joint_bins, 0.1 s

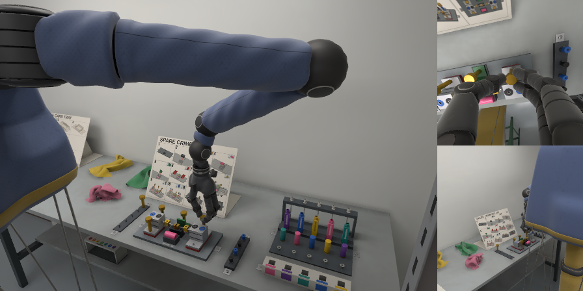R joints 83 60 -121 125 -60 -23 -106, 493 -345 901, 0 1 -100, -26 -97 -1, 12, tips 0 -19 176, 15 14 177, -15 17 178. Torso joints 915. Base. Camera -277 -783 1543, 83 40 -38, 42 -91 -3

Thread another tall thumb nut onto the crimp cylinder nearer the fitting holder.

126 129 130 128 127 128 164 0 128 128 128 128 128 128 128 128 128 127 128 128 128
